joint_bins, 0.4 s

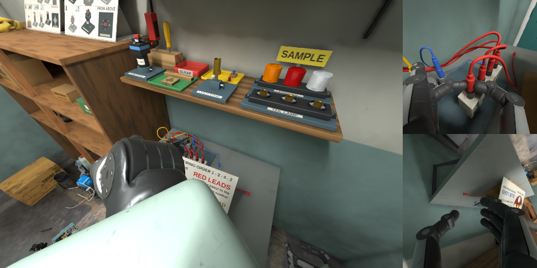R joints 19 36 -34 116 -68 -17 -40, 415 -8 193, 9 74 -67, -98 20 8, 40, tips 0 -30 145, 23 28 147, 0 28 147, -23 28 147. L joints -36 40 45 57 -66 43 84, 293 629 118, 91 -29 -30, -32 -94 -8, 8, tips 0 14 129, 23 -88 141, 0 -11 129, -23 -78 145. Torso joints 939. Base. Head 61 43. Camera 91 73 811, 35 64 -68, 88 -48 0

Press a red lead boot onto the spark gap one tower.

128 128 128 128 128 128 128 81 128 128 128 128 128 128 128 128 128 128 128 128 130 130 124 125 129 125 129 0 128 128 128 128 128 128 128 128 128 128 128 128 128 128 128 128 128 128
